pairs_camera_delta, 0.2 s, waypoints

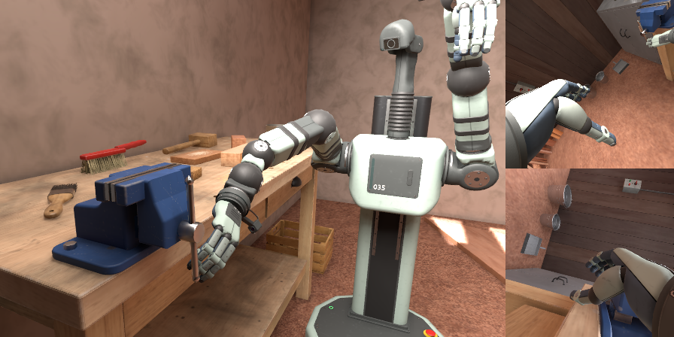R -89 160 533, -67 71 -23, 36 4 -93, 50, tips 13 8 105, 18 70 105, 3 70 105, -10 71 102. L 348 -192 543, -1 98 21, 41 -19 89, 81, tips 13 10 103, 18 -89 104, 3 -89 105, -11 -90 102. Camera 1116, 2 -98 -21

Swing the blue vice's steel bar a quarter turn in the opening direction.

R: position x=-2 y=+1 z=-3 rotation rx=+0.0 ry=+0.0 rz=+0.1 grip=+1 thumb thumb_x=+0 thumb_y=+0 thumb_z=+0 index index_x=+0 index_y=+0 index_z=+0 middle middle_x=+0 middle_y=+0 middle_z=+0 ring ring_x=+0 ring_y=+1 ring_z=+0 | L: position x=+0 y=+0 z=+0 rotation rx=+0.0 ry=+0.0 rz=+0.1
